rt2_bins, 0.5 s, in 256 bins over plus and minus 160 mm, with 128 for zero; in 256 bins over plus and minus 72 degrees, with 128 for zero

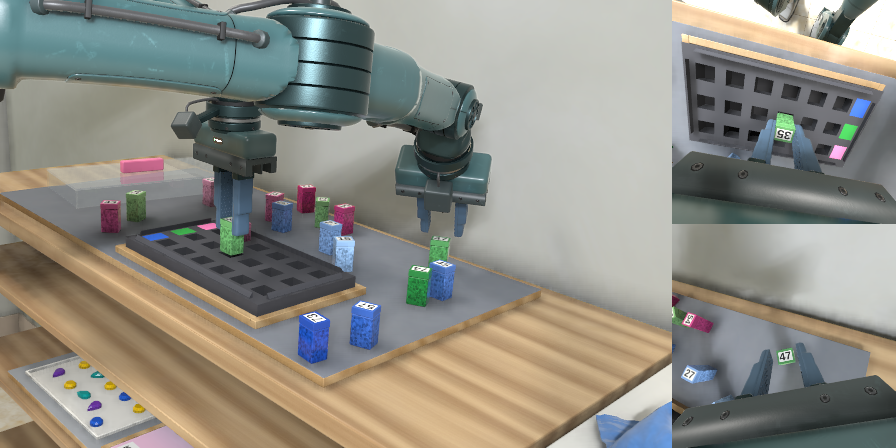R 689 -31 77, 41 42 -81, 71 -70 0, 34. L 428 62 76, 0 0 -100, -25 97 0, 24. Base. Camera 83 -792 358, 48 83 -29, 87 -49 6

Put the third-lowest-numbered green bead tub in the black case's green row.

0 128 128 118 128 128 128 177 128 128 119 128 128 128 223 128 128 128
